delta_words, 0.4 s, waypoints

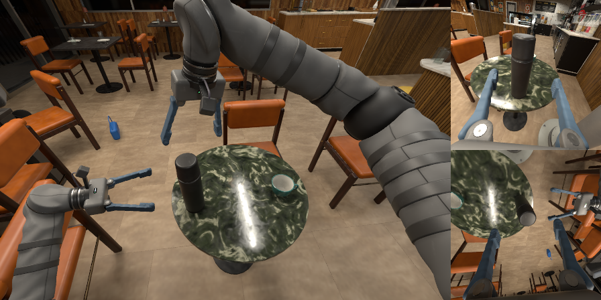R -83 285 373, -21 97 11, -90 -14 -42, 124. L -243 484 349, 92 21 33, 33 4 -94, 124. Camera 683, 0 67 74, 100 0 0

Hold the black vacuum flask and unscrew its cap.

R left 41 down 59 away 35 tipnear 8 cw 12 tipright 11 L right 26 down 73 away 18 tipnear 3 ccw 4 tipleft 2
